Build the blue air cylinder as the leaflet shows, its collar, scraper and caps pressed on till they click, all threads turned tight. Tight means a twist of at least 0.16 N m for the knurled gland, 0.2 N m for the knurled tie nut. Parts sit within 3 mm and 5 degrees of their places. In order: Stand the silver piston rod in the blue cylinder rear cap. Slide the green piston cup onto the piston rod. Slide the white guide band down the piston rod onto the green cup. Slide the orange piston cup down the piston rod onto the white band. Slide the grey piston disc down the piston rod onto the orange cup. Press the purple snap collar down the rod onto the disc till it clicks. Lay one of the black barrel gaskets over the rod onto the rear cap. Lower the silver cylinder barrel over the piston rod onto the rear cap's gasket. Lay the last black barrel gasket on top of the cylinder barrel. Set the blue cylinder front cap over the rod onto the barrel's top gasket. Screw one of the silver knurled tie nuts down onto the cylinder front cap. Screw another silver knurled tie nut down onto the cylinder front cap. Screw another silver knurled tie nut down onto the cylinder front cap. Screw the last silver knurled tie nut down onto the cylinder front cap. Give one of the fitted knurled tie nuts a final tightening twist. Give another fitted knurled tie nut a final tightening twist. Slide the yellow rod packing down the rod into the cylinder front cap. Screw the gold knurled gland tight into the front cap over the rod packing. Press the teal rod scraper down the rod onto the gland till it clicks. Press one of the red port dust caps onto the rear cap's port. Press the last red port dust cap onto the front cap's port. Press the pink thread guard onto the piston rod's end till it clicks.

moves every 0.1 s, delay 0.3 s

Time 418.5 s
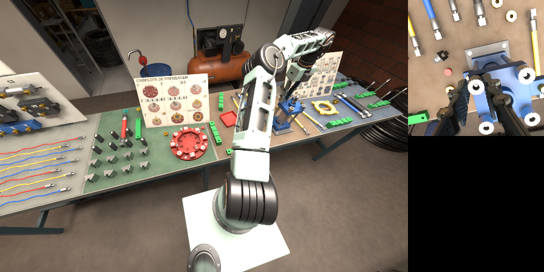C554 R613622403500600501600500509024e543553350

hold
hold
R501499500500500500500
hold
hold
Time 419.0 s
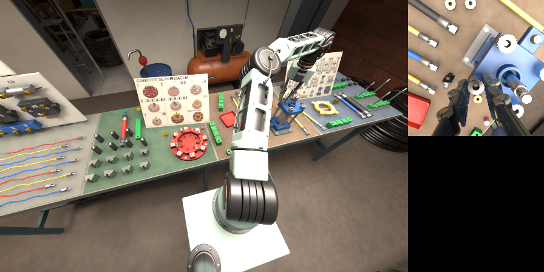C554 R613622403500600501590500457024e543554350

R501499500500475500510
R501499500500450500506e502496497
R500499499500440500500
R499500500500440500500
R499500500500441499500e501494498
R500500500500440500500
R499501500500441500500
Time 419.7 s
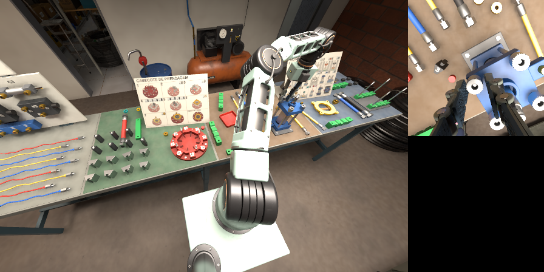C554 R613621403500600501597499525030e544551349

R501500499500440500500
R500500499500441500500e503493496
R500500500500441499500
R499500500500440499500
R499499500500441500500
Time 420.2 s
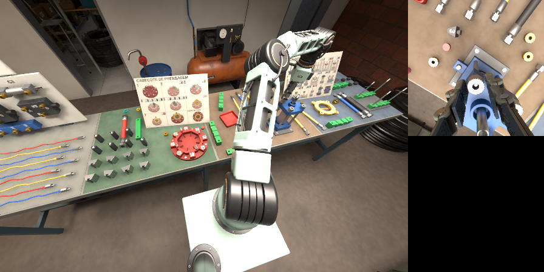C554 R613621403500600501521499598030e546547347

R500500500499439500500e507495495
R501500500499441500500
R500500500500441500500
R500499500500441500500e504494495
R500500499500441500500
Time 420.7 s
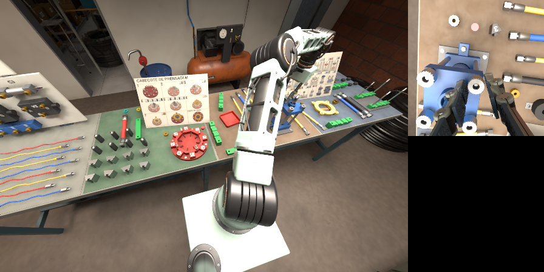C554 R613622403501600500421500561030e548544344

R499501500500441500500
R500500500500440500500
R500499500500440500500e506496495
R500500501500441500500
R500500501500439500500
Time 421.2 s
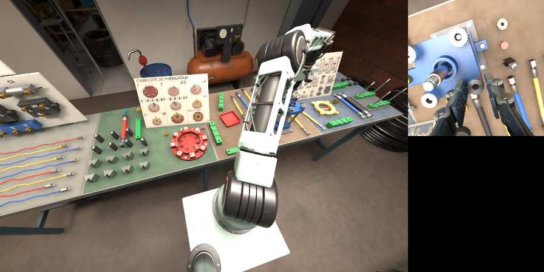C554 R613622403500600501410501457030e552540340

R501499500501441500500
R500500500501450500484
R500500500500490500500
R500500500500534500500e492503506
R500500500500556500500
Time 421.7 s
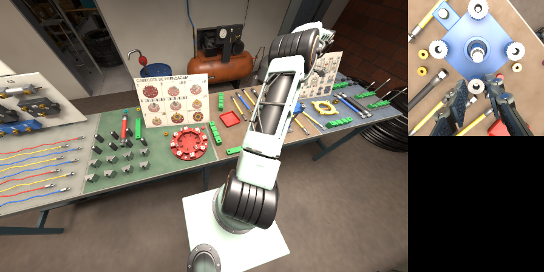C554 R613622403500600501497501400030e556537337

R500500500500560500500
R500500500500559500500
R500500500499559500500
R500500500499560500500e492508507
R500500500500560500500
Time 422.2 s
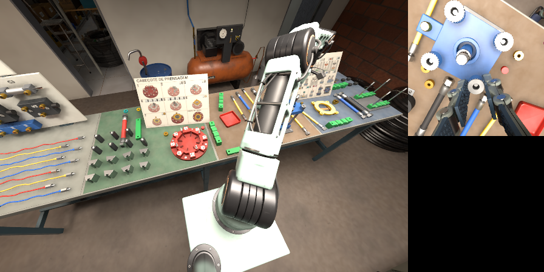C554 R613622403500600501434501425024e552539340

R500500500500559500500
R500500500500559501500e495509507
R500500500500560501500
R500500500500560500500
R500500500500560500500
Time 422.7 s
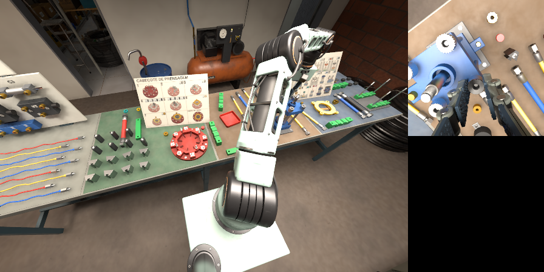C554 R613622403501600501403501526024e548543343

R500500500500560500500e495508506
R500500500500559500500
R501499500500560500500
R501499500500559500500e496509505
R501499500501560500500
